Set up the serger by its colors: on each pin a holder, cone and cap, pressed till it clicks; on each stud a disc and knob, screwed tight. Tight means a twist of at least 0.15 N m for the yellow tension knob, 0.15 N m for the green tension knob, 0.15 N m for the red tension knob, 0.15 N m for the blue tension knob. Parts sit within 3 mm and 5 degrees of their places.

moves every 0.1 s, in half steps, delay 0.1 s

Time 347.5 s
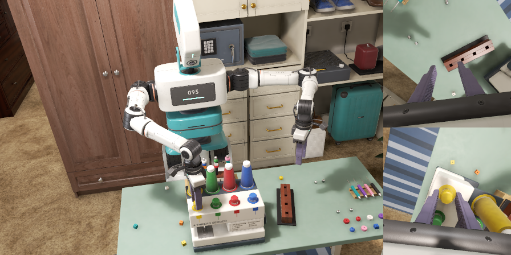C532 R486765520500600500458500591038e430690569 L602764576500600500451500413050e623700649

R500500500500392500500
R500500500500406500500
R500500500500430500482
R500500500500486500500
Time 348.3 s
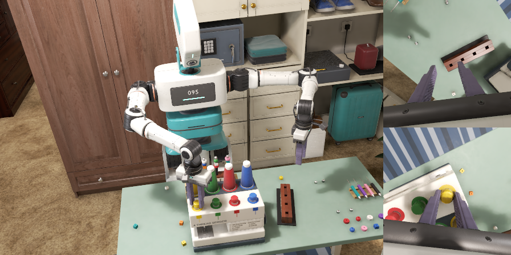C532 R486765520500600500422499562028e430691569 L602764576500600500451500413050e623700649

R498500501500610500500
R498500501500610500500
R498500501500610500490
R498500501500612500500
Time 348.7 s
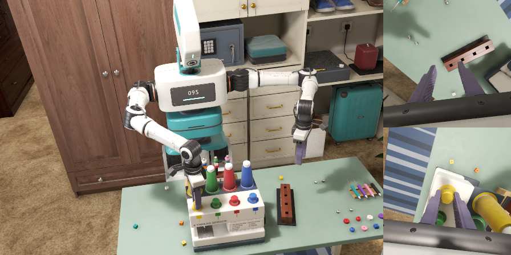C532 R486765520500600500483500599028e430689569 L602764576500600500451500413050e623700649

R498500501500612500500
R498500501500610500500
R498500501500610500500
R498500501500612500500
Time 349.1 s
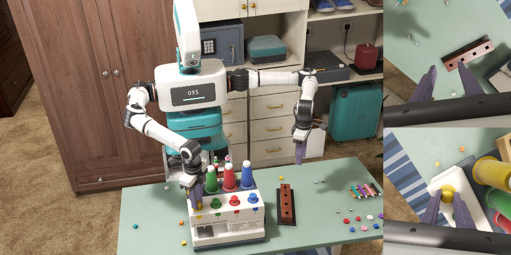C532 R486765520500600500569500572028e431687570 L602764576500600500451500413050e623700649

R498500501500612500500
R498500501500610500500e506488501
R498500501502610499500
R498500501500612500500
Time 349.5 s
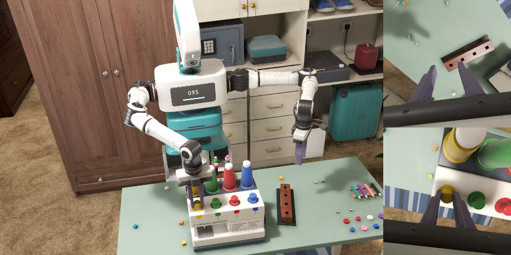C532 R486766520500600500600500507028e431685570 L602764576500600500451500413050e623700649

R498500501500612500500
R498500501500610500500e507486503
R498500501500610500500
R498500501500610500500
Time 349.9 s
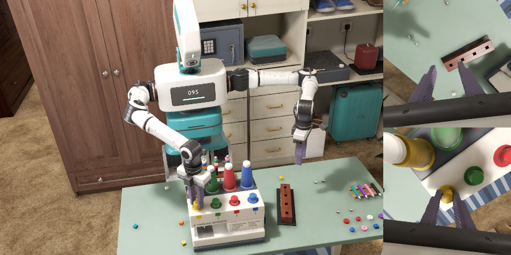C532 R486766520500600500572500431028e433683571 L602764576500600500451500413050e623700649

R498500501500608500500
R498500501500596500500
R498500501500572500511
R498500501500514500500
